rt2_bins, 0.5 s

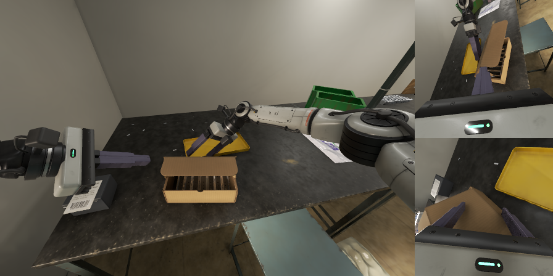R 595 31 117, -1 64 -77, 47 -67 -57, 110. L 432 178 247, 55 -60 -58, -84 -37 -40, 0. Base. Head 0 37. Camera 157 0 530, 80 0 -60, 0 -100 0

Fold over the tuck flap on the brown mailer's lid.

0 128 128 128 128 128 128 36 128 74 123 128 128 128 255 128 128 128 128 128
